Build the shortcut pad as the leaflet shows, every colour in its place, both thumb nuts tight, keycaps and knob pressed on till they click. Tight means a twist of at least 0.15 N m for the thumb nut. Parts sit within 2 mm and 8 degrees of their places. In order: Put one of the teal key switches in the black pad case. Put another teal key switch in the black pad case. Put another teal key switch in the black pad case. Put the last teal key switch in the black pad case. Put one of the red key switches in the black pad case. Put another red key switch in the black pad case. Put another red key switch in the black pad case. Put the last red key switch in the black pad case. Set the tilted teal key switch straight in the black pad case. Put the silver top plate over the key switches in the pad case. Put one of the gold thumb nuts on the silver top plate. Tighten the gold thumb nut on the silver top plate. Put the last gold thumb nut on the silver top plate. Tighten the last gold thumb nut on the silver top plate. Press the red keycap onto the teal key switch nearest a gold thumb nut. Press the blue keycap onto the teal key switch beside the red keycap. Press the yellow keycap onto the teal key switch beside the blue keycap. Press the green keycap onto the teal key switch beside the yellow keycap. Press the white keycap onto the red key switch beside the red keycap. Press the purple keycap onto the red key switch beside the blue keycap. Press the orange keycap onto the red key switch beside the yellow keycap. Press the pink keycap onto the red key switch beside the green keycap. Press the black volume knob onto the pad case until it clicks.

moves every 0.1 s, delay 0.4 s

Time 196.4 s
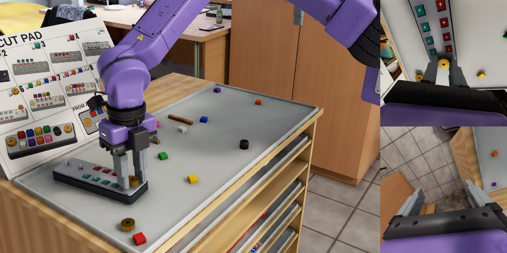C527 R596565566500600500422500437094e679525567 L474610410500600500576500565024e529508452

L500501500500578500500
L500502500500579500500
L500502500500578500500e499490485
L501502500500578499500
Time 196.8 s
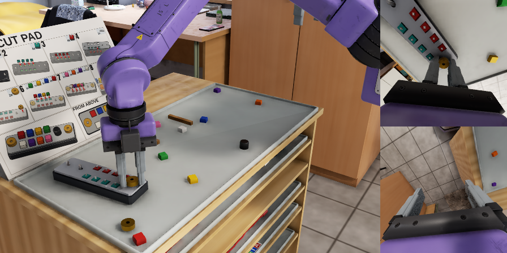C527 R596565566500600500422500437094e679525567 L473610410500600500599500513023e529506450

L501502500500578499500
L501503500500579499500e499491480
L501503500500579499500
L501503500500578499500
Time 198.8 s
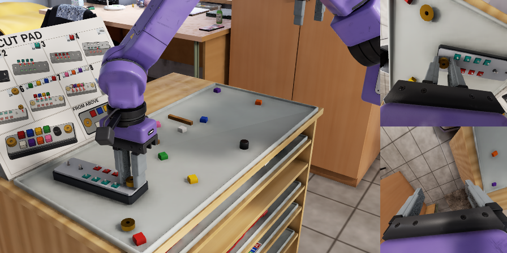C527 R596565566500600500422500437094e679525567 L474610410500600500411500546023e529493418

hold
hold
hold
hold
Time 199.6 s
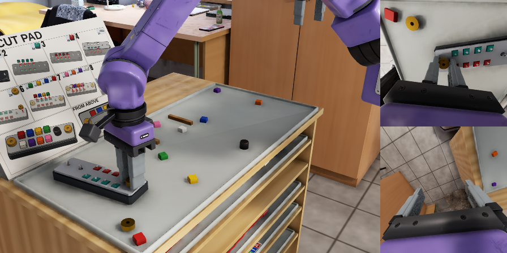C527 R596565566500600500422500437094e679525567 L473610410499600500432500573024e530493414

L500502499500520500500
hold
hold
hold
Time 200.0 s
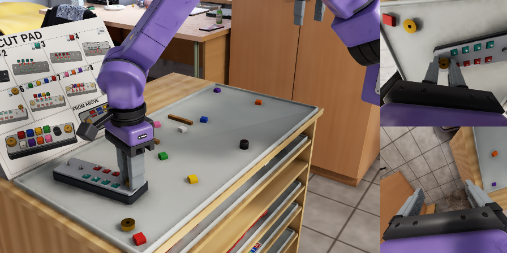C527 R596565566500600500422500437094e679525567 L474610410500600500443500582024e530493412

hold
L500501500500500500514
L500501500500500500505
L500501500
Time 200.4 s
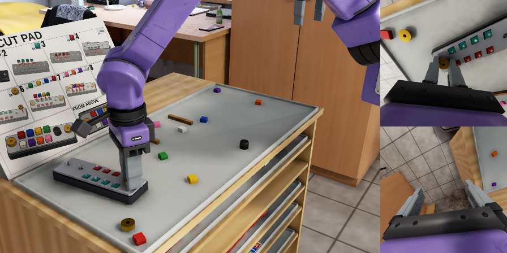C527 R596565566500600500422500437094e679525567 L473610410500600500457500590023e530493410

hold
hold
hold
L500491500
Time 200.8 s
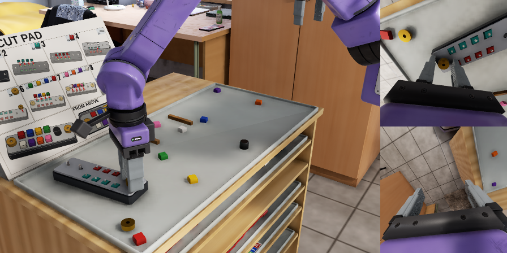C527 R596565566500600500422500437094e679525567 L473611410500600500458500591032e530493410

L500482498500498500500
L500475491500487500500e511486505
L501474482500473500503
L501480472500461500500
L501487465500455500500
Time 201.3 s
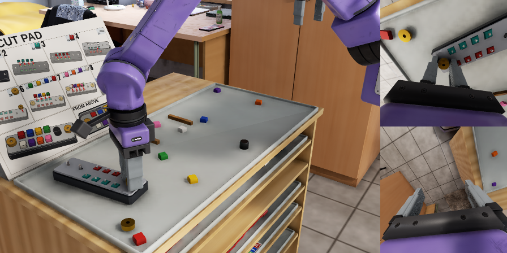C527 R596565566500600500422500437094e679525567 L474611410500600500458500591028e530493410

L501495460500452500500
L502501458500451500500
L502509460500451500500
L502516464500452500500
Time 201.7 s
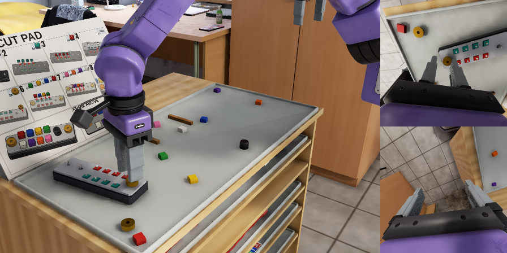C527 R596565566500600500422500437094e679525567 L474603406500600500438500579031e533489411

L501521474500459500500e484517502
L500523483500467500500
L500517492500479500500
hold
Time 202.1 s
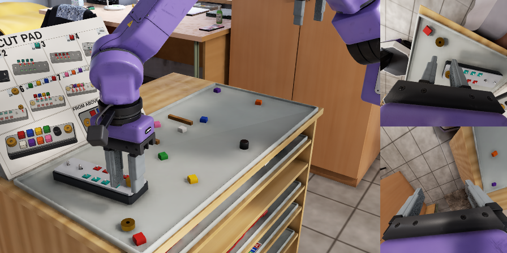C527 R596565566500600500422500437094e679525567 L474602393500600500407500536031e533490411

hold
hold
hold
hold
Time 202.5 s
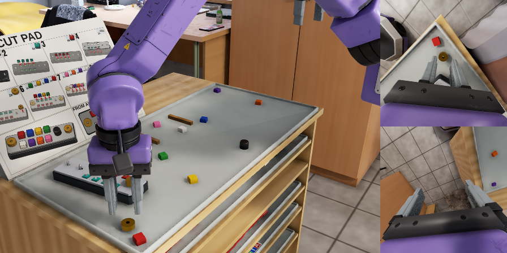C527 R596565566500600500422500437094e679525567 L474609386500600500400500496031e528495411

L500508501500501500503
L501514501
L501519501
L500518501
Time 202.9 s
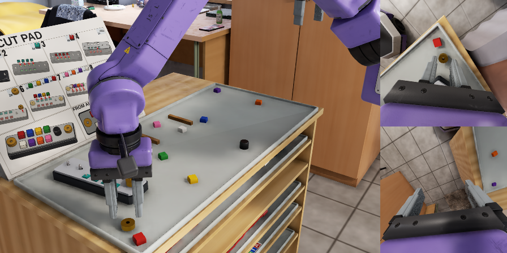C527 R596565566500600500422500437094e679525567 L474610386500600500400500492031e528495411

L500513500
hold
hold
hold
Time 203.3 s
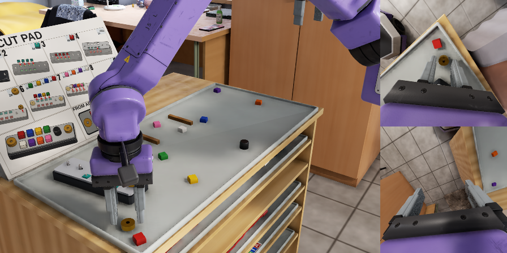C527 R596565566500600500422500437094e679525567 L474614386500600500400500493034e526497411

L500500500500500500466
hold
hold
hold
hold
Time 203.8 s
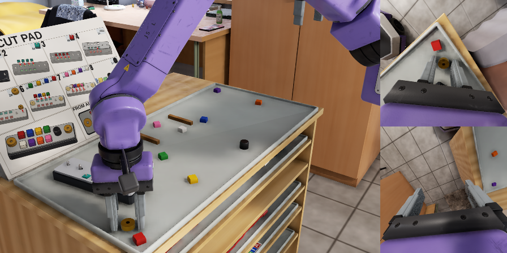C527 R596565566500600500422500437094e679525567 L474616386500600500400500493034e525499410

hold
L500490500
L500480501500499500500
L497469504500492500500
L494464509500483500500
L485467518500471500500
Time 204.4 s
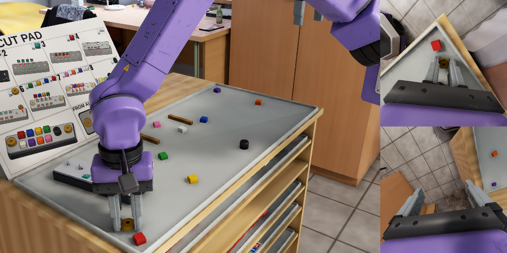C527 R596565566500600500422500437094e679525567 L474616386500600500400500493023e525499410

L477473527500461500500
L469481535500454500500e493509539
L466487539500451499500e490516539
L464493542500450500500e488521537
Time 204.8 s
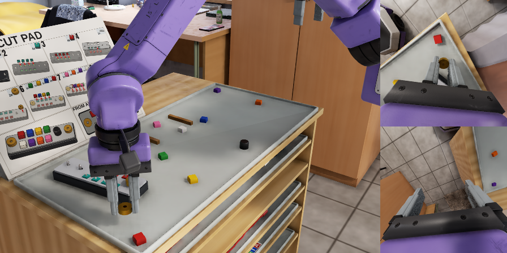C527 R596565566500600500422500437094e679525567 L473607387500600500402500482023e528495412

L464496542500450500500e488524532
L464498542501450501500e488526528
L464500541501450501500
L464501542501450500500
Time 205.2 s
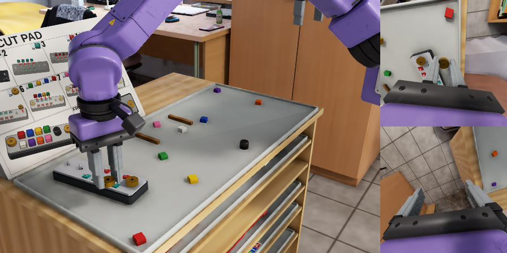C527 R596565566500600500422500437094e679525567 L464601398500600500422500437023e527496424

L464502542500450500500
L465504541500450500500
L467507539500452501500
L473510531500460501500
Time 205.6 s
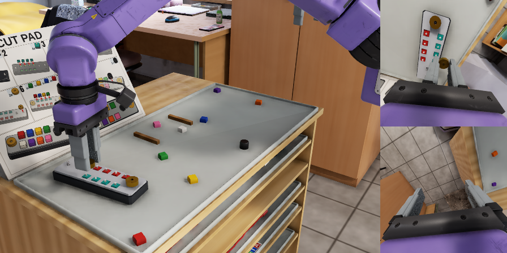C527 R596565566500600500422500437094e679525567 L452600412500600500467500406023e523504434

L481512522501470501500
L489510511501482501500
hold
hold
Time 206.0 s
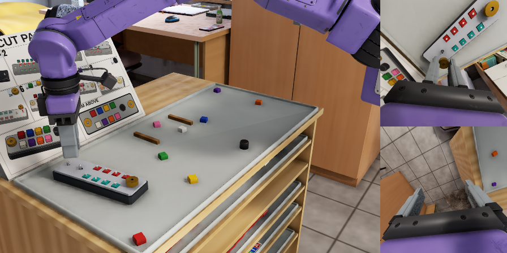C527 R596565566500600500422500437094e679525567 L441601425501600499521499402023e519515438

hold
hold
L501505500
L501510500
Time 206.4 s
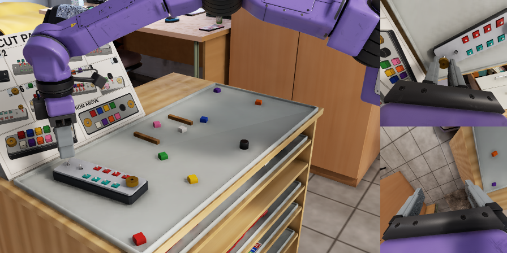C527 R596565566500600500422500437094e679525567 L437605429500600500541500409023e517523438

L501514500
L501514500
L500509500
hold
hold
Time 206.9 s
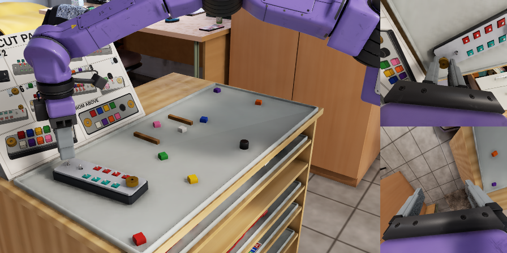C527 R596565566500600500422500437094e679525567 L437606429500600500541500409023e516523438

hold
hold
L501501500500525500500
L501501500500549500500e499500500
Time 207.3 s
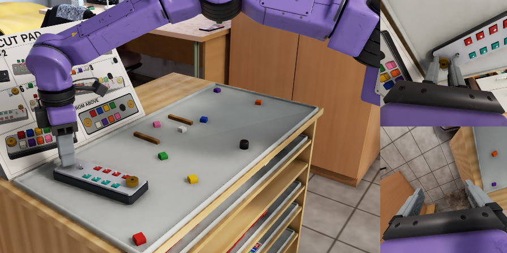C527 R596565566500600500422500437094e679525567 L437609429500600500541500409023e516525438

L501502500500570500500
L501502500500577500500
L501502499500579500500
L501502499499580499500
L500502499499580500500
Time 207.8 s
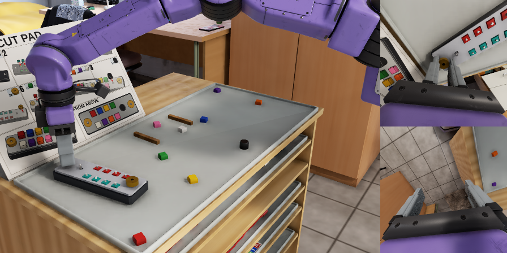C527 R596565566500600500422500437094e679525567 L437609429499600500522500402023e516525438

L500502499499580500500e499498492
L500502499500580500500
L500502499500580500500
L500502500500580500500
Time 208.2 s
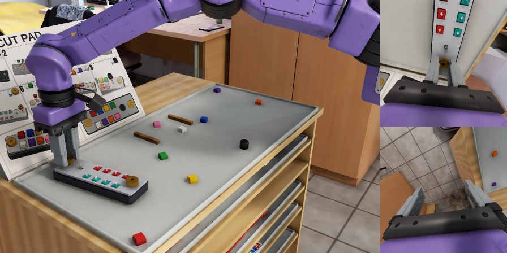C527 R596565566500600500422500437094e679525567 L437609429499600500441500420023e516524436

L500502500500580500500e499498492
L500501500500580500500
L500501500500580500500
L500501500500580500500
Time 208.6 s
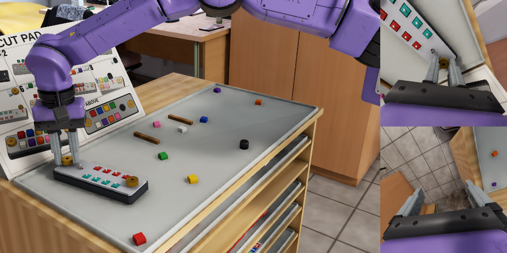C527 R596565566500600500422500437094e679525567 L437609429500600500400500495023e515523432

L500501500500576500500
L500501500500556500500
hold
hold
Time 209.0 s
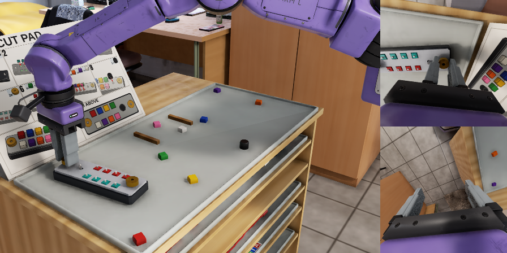C527 R596565566500600500422500437094e679525567 L437609429500600500433500574023e515522429

hold
hold
hold
L500501500500500500514
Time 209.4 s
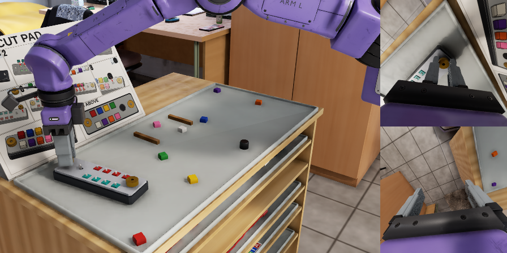C527 R596565566500600500422500437094e679525567 L437609429500600500495500600023e514522426

L500501500500500500505
hold
L500500500
L500500500500486500500
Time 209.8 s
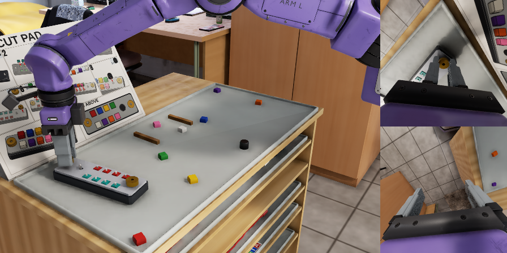C527 R596565566500600500422500437094e679525567 L437609429500600500498500600023e514522426

L500500500500463500500
L500500500500441500500e502501513
L501499500500427500500
L501499500500422500500
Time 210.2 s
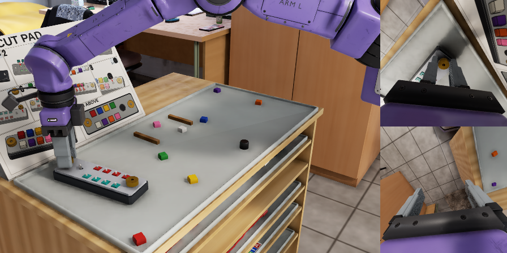C527 R596565566500600500422500437094e679525567 L437610429500600500498500600028e514522426

L500499500500421500500
L500499500499421500500
L500500500500421500500
L500500500500421500500
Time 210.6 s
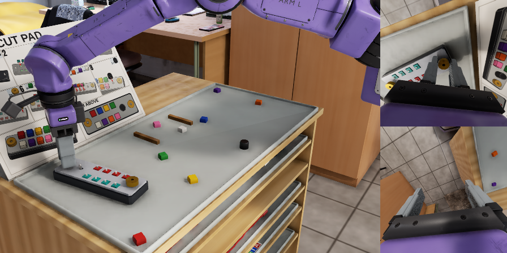C527 R596565566500600500422500437094e679525567 L437610429500600500449500586028e515522429

L500499500500420500500e501505512
L500499500500420500500
L500499500500420500500
L500500500500421500500
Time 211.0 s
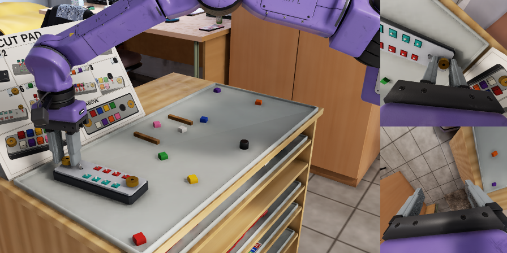C527 R596565566500600500422500437094e679525567 L437609429500600500401500515028e515523432

L500500500500421500500
L500500500500421500500
L500499500500420500500e501505508
L501500500500420500500
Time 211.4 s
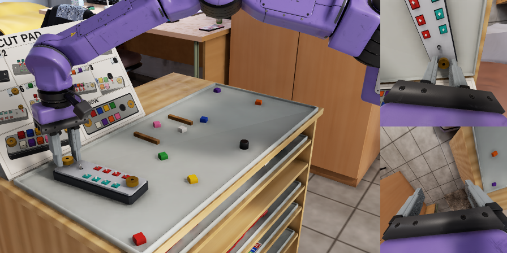C527 R596565566500600500422500437094e679525567 L437609429500600500426500433028e516524435

L501500500500420500500
L500500500500421500500
L500500500500421500500
L500499500500421500500e502505506
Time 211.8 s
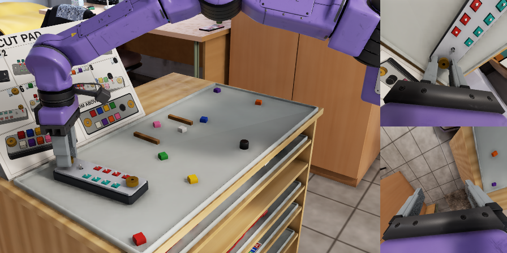C527 R596565566500600500422500437094e679525567 L437609429500600500505500400028e516525437

L500500500500420501500
L500500500500420501500
L500500500500420501500
L500500500500421500500
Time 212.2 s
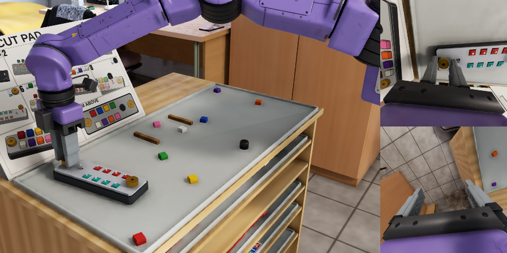C527 R596565566500600500422500437094e679525567 L437609429500600500581500441028e516526439

L500500500500421500500e500505504
L500500500500434500500
L500500500500457500500
L500499500500492500472
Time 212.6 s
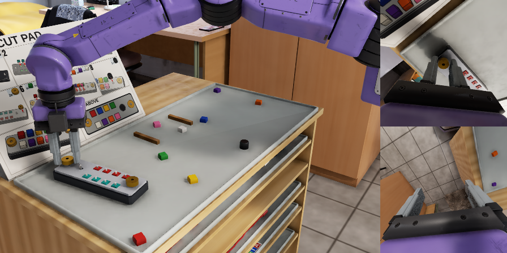C527 R596565566500600500422500437094e679525567 L437609429500600500597500525028e516527441

L500500500500528500500
L500500500500554500500
L500500500500569500500e500497498
L500500500500573500500
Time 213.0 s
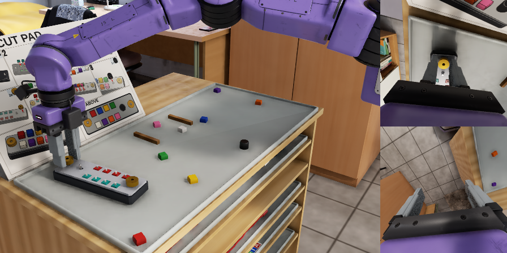C527 R596565566500600500422500437094e679525567 L437609429500600500553500585028e516529442

L500500500500575500500
L500500500500575500500e500498499
L500500500500575500500
L500501500500575500500
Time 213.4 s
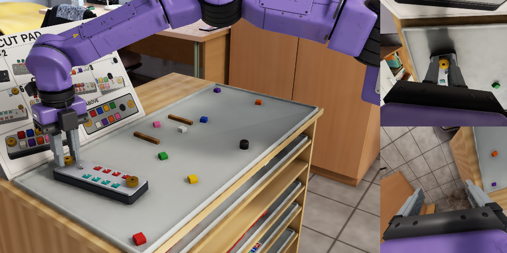C527 R596565566500600500422500437094e679525567 L437609429500600500583500556023e516528441

L500501500500575500500
L500501500500575500500
L500501500500575499500e500498494
L500501500500575499500
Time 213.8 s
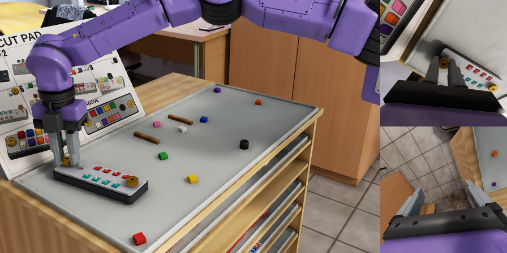C527 R596565566500600500422500437094e679525567 L437609429500600500597500476023e516527440

L500501500500575500500
L500501500500575500500
L500501500500575500500e499498496
L500501500500575500500
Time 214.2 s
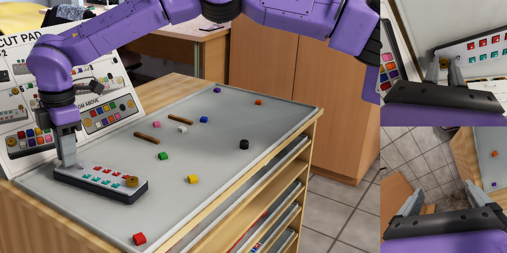C527 R596565566500600500422500437094e679525567 L437609429499600500547500412023e516526438

L500502500500575500500
L500502500500575500500
L500502500500575500500
L500502500500575500500
